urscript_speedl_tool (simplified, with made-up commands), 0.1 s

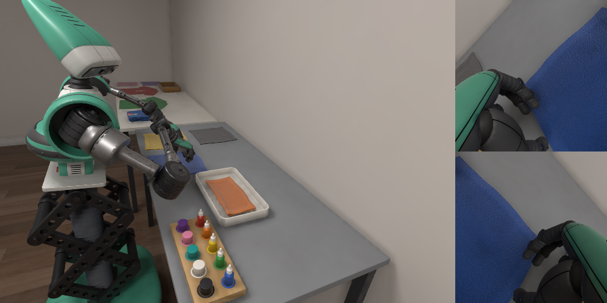R -184 555 1056, 0 100 -1, 81 1 59, 38, tips 15 21 124, 24 73 126, 6 73 125, -10 40 66, -21 39 60. L -269 557 1251, 0 100 -1, -98 0 -20, 37, tips 14 -21 124, 23 -73 125, 6 -73 125, -10 -40 66, -22 -40 59. Base. Camera 1446, 2 43 90, 100 -5 0

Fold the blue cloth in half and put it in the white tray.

right: speedl(in_tool([0.000, 0.003, 0.093, 0.00, 0.00, 0.00]), a=5)
right: rq_move(154)
right: set_thumb([0.000, 0.000, 0.000])
right: set_index([0.000, 0.000, 0.000])
right: set_middle([0.000, 0.000, 0.000])
right: set_ring([0.000, 0.000, 0.000])
right: set_little([0.000, 0.000, 0.000])
left: speedl(in_tool([-0.007, -0.012, 0.095, 0.00, 0.00, 0.00]), a=5)
left: rq_move(156)
left: set_thumb([0.000, 0.000, 0.000])
left: set_index([0.000, 0.000, 0.000])
left: set_middle([0.000, 0.000, 0.000])
left: set_ring([0.000, 0.000, 0.000])
left: set_little([0.000, 0.000, 0.000])
set_base([0.000, 0.000, 0.00])
